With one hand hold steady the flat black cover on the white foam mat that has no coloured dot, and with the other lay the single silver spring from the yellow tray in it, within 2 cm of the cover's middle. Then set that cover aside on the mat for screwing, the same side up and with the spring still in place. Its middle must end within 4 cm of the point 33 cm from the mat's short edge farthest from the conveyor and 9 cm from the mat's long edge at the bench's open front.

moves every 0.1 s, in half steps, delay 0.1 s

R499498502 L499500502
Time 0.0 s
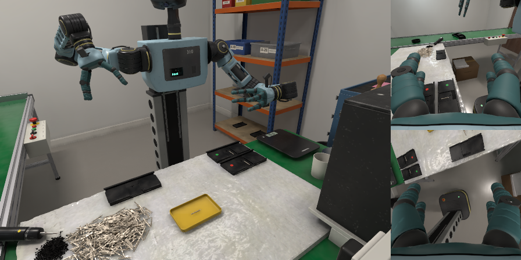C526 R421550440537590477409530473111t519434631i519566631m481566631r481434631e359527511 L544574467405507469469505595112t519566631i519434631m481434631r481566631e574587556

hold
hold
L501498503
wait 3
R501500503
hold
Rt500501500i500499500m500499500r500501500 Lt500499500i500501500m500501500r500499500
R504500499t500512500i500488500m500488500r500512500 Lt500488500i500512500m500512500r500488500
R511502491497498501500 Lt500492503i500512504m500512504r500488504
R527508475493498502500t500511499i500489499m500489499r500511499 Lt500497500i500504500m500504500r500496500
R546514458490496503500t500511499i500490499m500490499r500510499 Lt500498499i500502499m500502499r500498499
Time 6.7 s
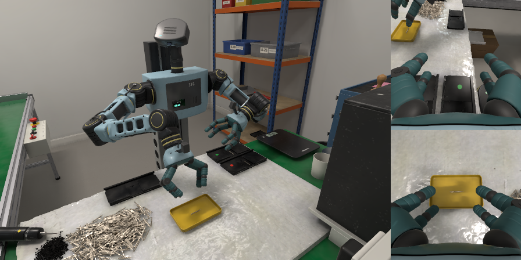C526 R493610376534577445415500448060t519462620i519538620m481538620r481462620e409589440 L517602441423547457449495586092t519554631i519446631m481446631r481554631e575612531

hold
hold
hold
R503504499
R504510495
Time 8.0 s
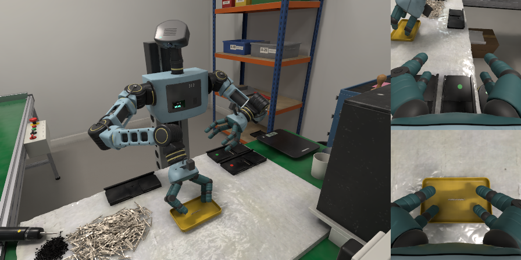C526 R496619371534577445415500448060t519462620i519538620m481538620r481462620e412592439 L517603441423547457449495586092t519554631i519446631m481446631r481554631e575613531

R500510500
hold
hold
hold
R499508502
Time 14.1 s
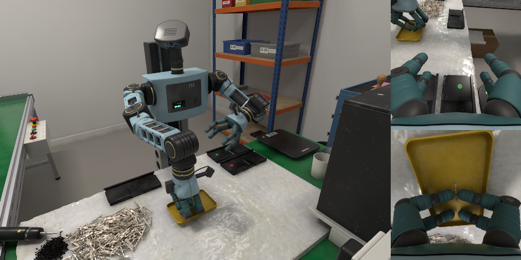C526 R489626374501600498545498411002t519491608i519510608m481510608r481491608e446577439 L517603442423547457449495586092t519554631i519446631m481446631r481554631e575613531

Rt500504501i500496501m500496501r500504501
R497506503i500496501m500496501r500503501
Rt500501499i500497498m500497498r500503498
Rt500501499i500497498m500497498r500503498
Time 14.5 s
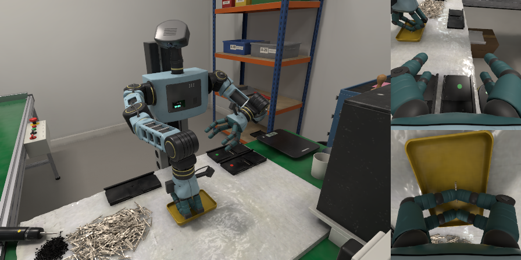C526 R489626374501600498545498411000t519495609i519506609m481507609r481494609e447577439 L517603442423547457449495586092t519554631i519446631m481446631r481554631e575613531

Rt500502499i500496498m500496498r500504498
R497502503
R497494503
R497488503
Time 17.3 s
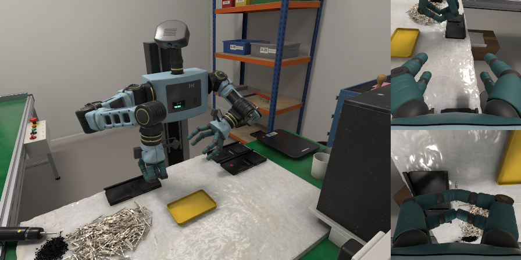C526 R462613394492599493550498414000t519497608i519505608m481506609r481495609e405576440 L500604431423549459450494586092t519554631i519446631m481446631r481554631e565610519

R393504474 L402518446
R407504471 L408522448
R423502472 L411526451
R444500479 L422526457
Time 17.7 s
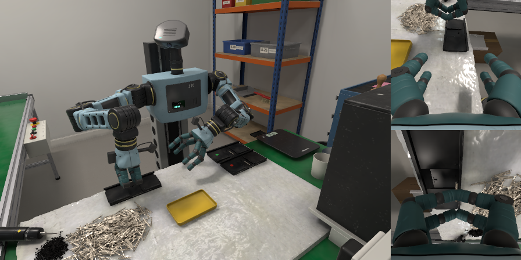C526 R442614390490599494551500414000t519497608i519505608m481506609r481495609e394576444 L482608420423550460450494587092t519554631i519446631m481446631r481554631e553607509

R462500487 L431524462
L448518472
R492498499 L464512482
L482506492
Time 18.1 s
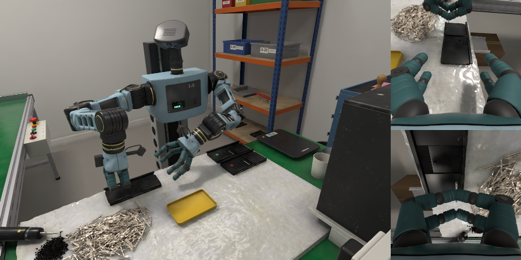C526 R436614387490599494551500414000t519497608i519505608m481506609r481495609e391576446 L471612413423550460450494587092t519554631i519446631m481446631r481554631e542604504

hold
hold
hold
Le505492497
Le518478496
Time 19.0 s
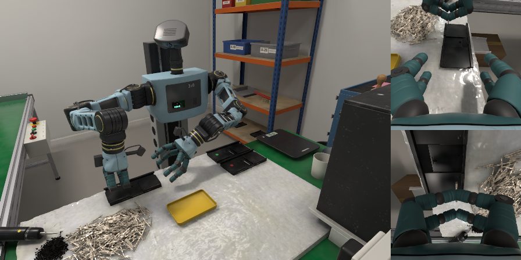C526 R436614387490599494551500414000t519497608i519505608m481506609r481495609e391576446 L468613412424550459450494586092t519554631i519446631m481446631r481554631e544598503

L500500500
L494500498
L482506492
L470508488
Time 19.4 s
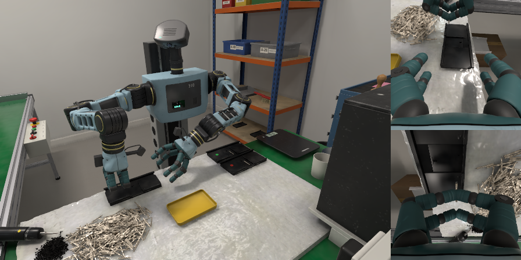C526 R436614387490599494551500414000t519497608i519505608m481506609r481495609e391576446 L468613412424550459450494586092t519554631i519446631m481446631r481554631e548591502

L461512485
L459516484
L465516486
L472516488t500495500i500505500m500505500r500495500
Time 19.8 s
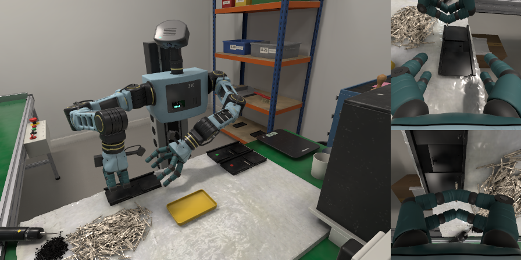C526 R436614387490599494551500414000t519497608i519505608m481506609r481495609e391576446 L463615409423550459450494586092t519554631i519446631m481446631r481554631e540591500

L482512492
L489508496t500495500i500505500m500505500r500495500
R502502507 L494504500t500495500i500505500m500505500r500495500
R505504510 Lt500498500i500501500m500501500r500499500
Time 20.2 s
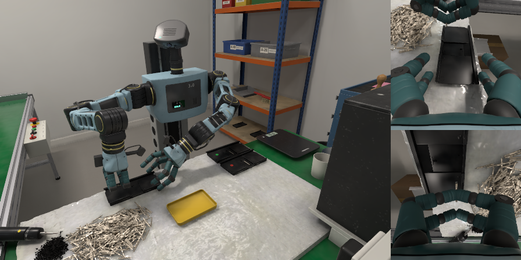C526 R436614387490599494551500414000t519497608i519505608m481506609r481495609e391576446 L459618407423550459450494586083t519549631i519450631m481450631r481550631e533591499

R510510520 Lt500493500i500511500m500511500r500489500
R514516528500502500500 L501500503500502500500t500484500i500525499m500525499r500475499
R518522534 Lt500477498i500535495m500536495r500464495
R519528536 Lt500504500i500494500m500502500r500499500
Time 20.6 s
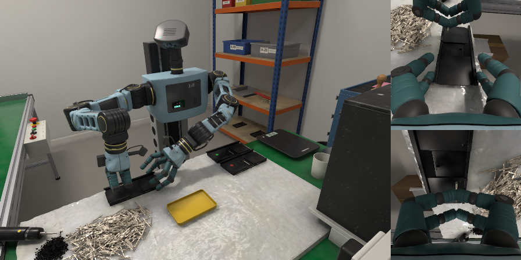C526 R437616390490599494551500414000t519497608i519505608m481506609r481495609e390577447 L458618406423550459450494586063t519540631i519461631m481454631r481545631e533591499

R519532532 L501498504500500500500
R515534524
R509530516
R506524508 Lm500503500r500497500
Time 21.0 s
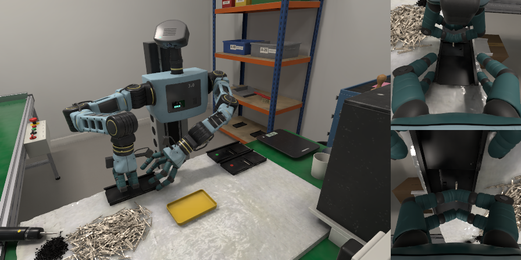C526 R440621395490599494550500414000t519497608i519505608m481506609r481495609e388578448 L458618407423550459451495587067t519543631i519459631m481454631r481547631e533591499

R503518505 Lr500496500
R501510503
Lm500504501
Lr500495501
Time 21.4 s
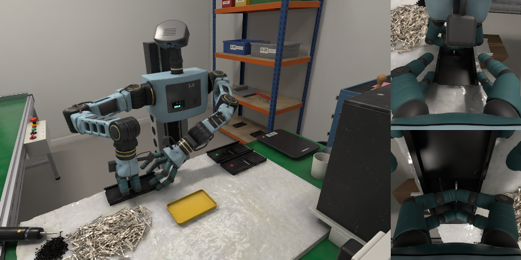C526 R440625395490599494550500414000t519497608i519505608m481506609r481495609e388579448 L458618407423550460451494587072t519544631i519456631m481454631r481547631e533591499

R501500503
Lm500505500r500494500
Lr500494500
hold
Rt500501499i500498498m500496498r500503498 Lm500506500r500494500
Rt500496500i500502500m500501499r500499499 Lr500493500
Rt500491501i500508501m500506500r500493500
Rt500489501i500510501m500508500r500491500 Lm500507500
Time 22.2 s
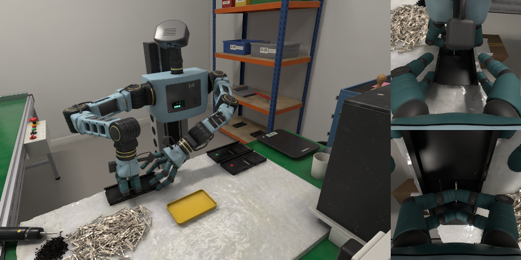C526 R441625396490599494550500414000t519496608i519505608m481507609r481494609e388579448 L458618407423550459451494587072t519544631i519456631m481454631r481546631e533591499

Rt500491501 Lr500493500
Rt500493501m500504500 Lr500492500
Rt500494502 Lm500507500
Rt500495502 Lr500491500
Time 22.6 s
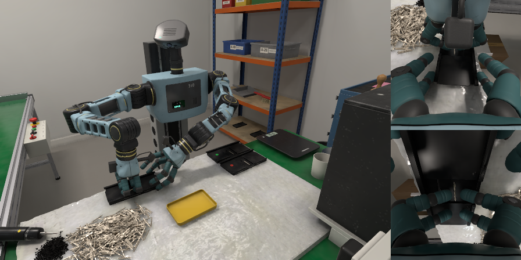C526 R441625395490599494550500414011t519487607i519514609m481514609r481486609e388579448 L458618407423550460451494587072t519544631i519456631m481454631r481547631e533591499

R499498502t500495503
R499496502 Lr500490500
R496488501 Lm500508500
R490478499t500497503
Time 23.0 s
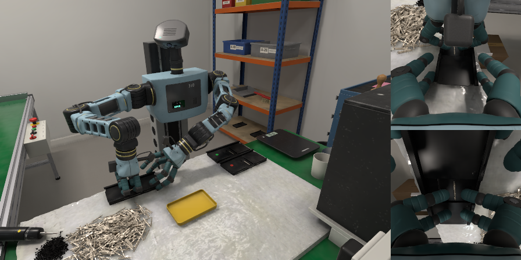C526 R441625395490599494550500414014t519484608i519515609m481515609r481485609e388579448 L458618407423550460451494587072t519544631i519456631m481454631r481546631e533591499

R483468494
R479462489t500502500 Lr500489501
R477464488t500503498
R479472489t500503498 Lm500509500
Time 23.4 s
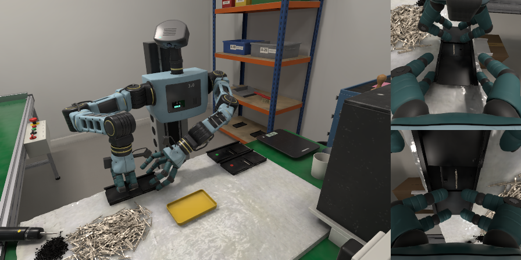C526 R438620394490599494550500414016t519482610i519515609m481515609r481485609e388578448 L458618407423550460451494587072t519544631i519456631m481454631r481546631e533591499

R484480492 Lr500489500
Rt500501500
Lm500510500
Lr500489500
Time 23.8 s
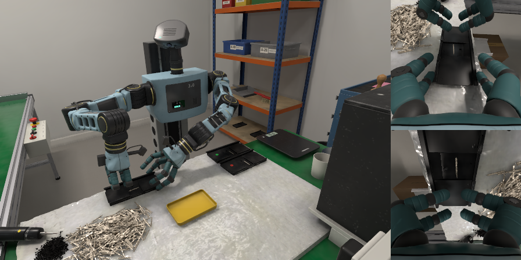C526 R435617392490599494550500414014t519485609i519515609m481515609r481485609e387577448 L458618407423550460451494587072t519544631i519456631m481454631r481545631e533591499

hold
Lm500511500r500488500
hold
R499496502498504499500 L503498505r500488499
R497492501499508496500 L506498506
R494488498501514492500 L513496511498500499500m500512500
R492482497502520488500t500495500i500505500m500505500r500495500 L524494517496498499500
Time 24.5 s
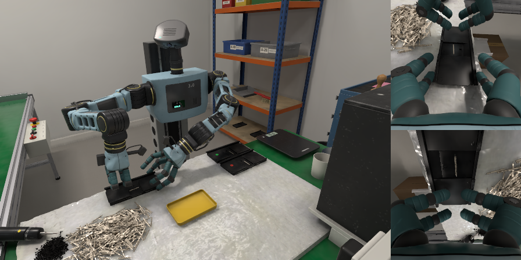C526 R435617392491599494548499412013t519485609i519515609m481515609r481485609e387577449 L459618407423550459451494587072t519544631i519456631m481454631r481545631e533591499

R491478495501528484500t500487504i500514504m500514504r500486504 L538494524r500488500e561502508
R490472492503532480500t500479510i500521510m500521510r500479510 L553496531497498497500
R489470488503536478500t500483510i500519510m500518510r500482510 L566496537498498499500m500513500
R488468485504536476500m500512507r500488507 L574496542498496499500r500487500
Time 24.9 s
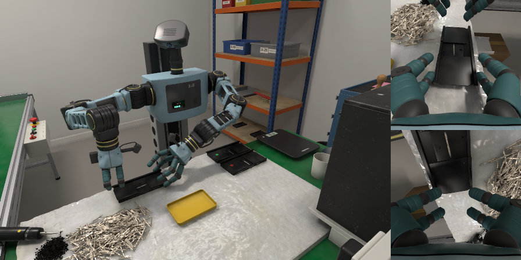C526 R434613391500600496534497406044t519469617i519529616m481529615r481470615e386577450 L465617410425550457449497586072t519544631i519456631m481454631r481545631e543592500

R487466483502536475500t500496502 L581498542500496500500
R487464483502536475500i500502501 L583498541m500514500
R487464481501536477500 L583498536
R486462478503536478500 L580498533500500500500
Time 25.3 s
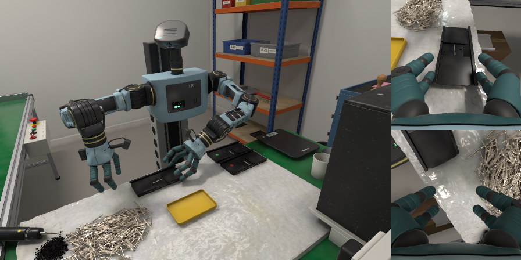C526 R432608388513599497512495401059t519462620i519538620m481537620r481462620e385576451 L478617417426550455447497585072t519544631i519456631m481454631r481545631e558593506

R487462477503536478500 L578500531e557504538
R486460474503536478500 L576500530m500515500
R487462475501534477500 L573500527
R487466477500532481500 L565498526r500486500
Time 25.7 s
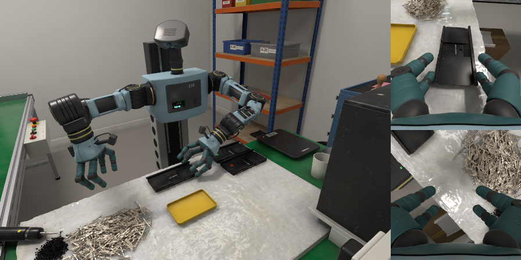C526 R430602384524597496494497400060t519462620i519538620m481538620r481462620e385575451 L490617421426550455447498584072t519544631i519456631m481454631r481545631e568594513

R491474482501524485500 L554498520
R493480489501516490500 L540500518
R497488495500508494500 L528500512
L518500508m500515500
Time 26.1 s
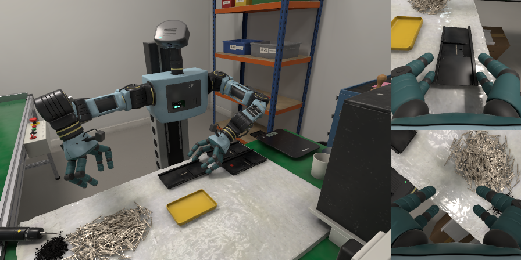C526 R428597380533594492478500403060t519462620i519538620m481538620r481462620e385574450 L500617425426550455447497585072t519544631i519456631m481455631r481545631e574595518

hold
L505498504m500516500r500485501
hold
Lm500516499r500484500
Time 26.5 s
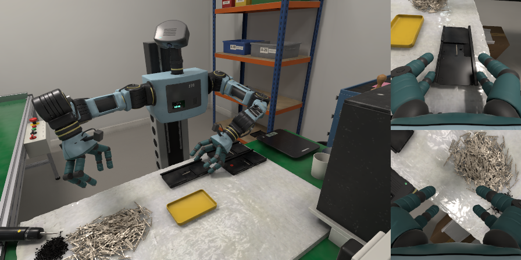C526 R428597379533594492477500403060t519462620i519538620m481538620r481462620e385574450 L502617425426550455447497585072t519544631i519456631m481455631r481546631e575595519

hold
hold
hold
Lr500483499
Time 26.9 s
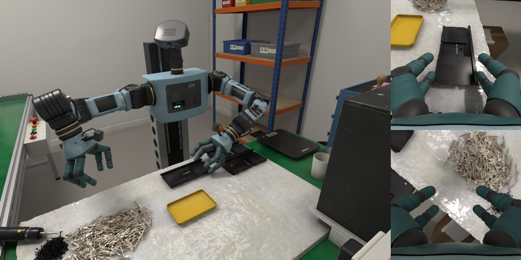C526 R428597379533594492477500403060t519462620i519538620m481538620r481462620e385574450 L502617425426550455447497585072t519544631i519456631m481455631r481546632e575595519

hold
hold
Lr500483499
hold
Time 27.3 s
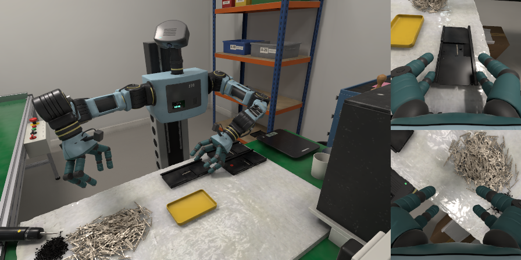C526 R428597379533594492477500403060t519462620i519538620m481538620r481462620e385574450 L502617425426550455447497585072t519544631i519456631m481455631r481545631e575595519

Lr500483499
hold
Lr500482498
Lm500517499
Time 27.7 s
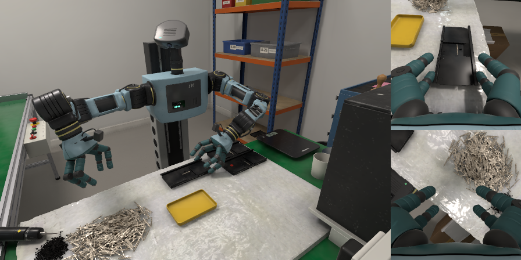C526 R428597379533594492477500403060t519462620i519538620m481538620r481462620e385574450 L502617425426550455447497585072t519544631i519456631m481455631r481545631e575595519

Lt500510500i500490500m500507502r500492501
Lm500506502r500494502
Lm500505502r500496502
Lm500503501r500498501
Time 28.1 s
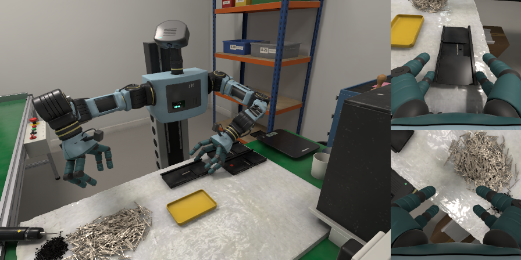C526 R428597379533594492477500403060t519462620i519538620m481538620r481462620e385574450 L502617425426550455447497585089t519553631i519448631m481453632r481545632e575595519

Lm500502501r500499501
Lm500501500r500500501
L501498503t500509500i500491500m500490501r500511501
L501494503m500486500r500514500
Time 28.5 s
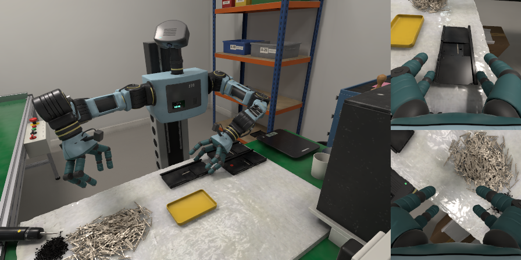C526 R428597379533594492477500403060t519462620i519538620m481538620r481462620e385574450 L502617425426550455447497585092t519554631i519446631m481453633r481547633e575595519

L503486503m500486499r500514499
L504474506m500492498r500508498
L509462510m500496498
L517446512
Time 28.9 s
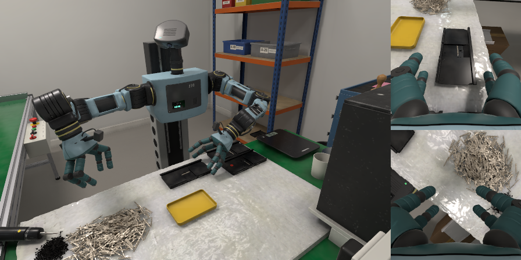C526 R428597379533594492477500403060t519462620i519538620m481538620r481462620e385574450 L502615425426550455447497585109t519563631i519437631m481439632r481562632e575595519

L524434517r500501499
L533422522e523464514
L538420525e526458517
L538422525e523464518
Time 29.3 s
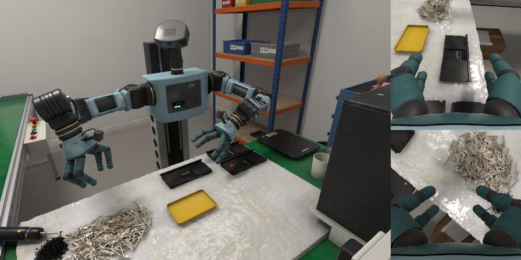C526 R428597379533594492477500403060t519462620i519538620m481538620r481462620e385574450 L506604428426550455447497585110t519563631i519437631m481437631r481563631e578590521

L534434524e518470515
L526450517e511480510
L517466512
hold
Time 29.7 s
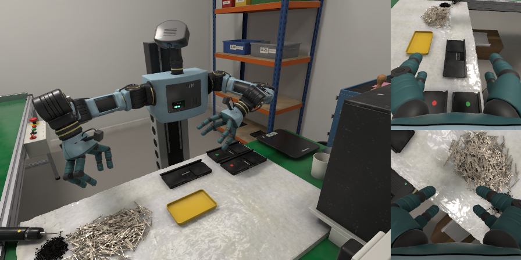C526 R428597379533594492477500403060t519462620i519538620m481538620r481462620e385574450 L512594431426550455447497585110t519563631i519437631m481437631r481563631e582585524

hold
hold
L501498503
hold
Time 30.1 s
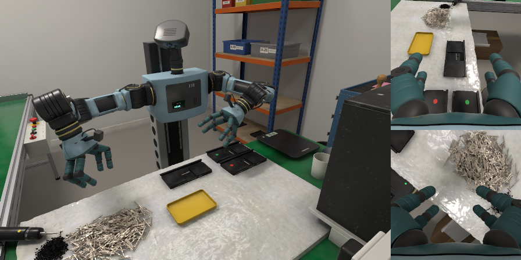C526 R428597379533594492477500403060t519462620i519538620m481538620r481462620e385574450 L512592432426550455447497585110t519563631i519437631m481437631r481563631e583584525

hold
hold
hold
hold
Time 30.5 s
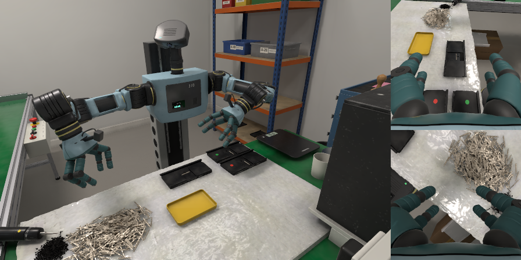C526 R428597379533594492477500403060t519462620i519538620m481538620r481462620e385574450 L512592432426550455447497585110t519563631i519437631m481437631r481563631e583584525

hold
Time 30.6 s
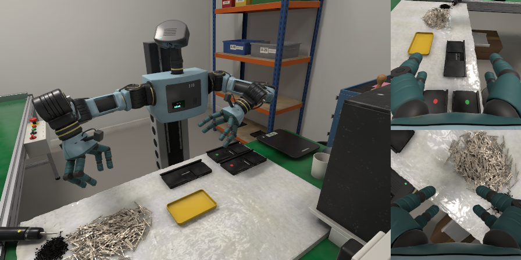C526 R428597379533594492477500403060t519462620i519538620m481538620r481462620e385574450 L512592432426550455447497585110t519563631i519437631m481437631r481563631e583584525

hold
hold
hold
hold
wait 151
done
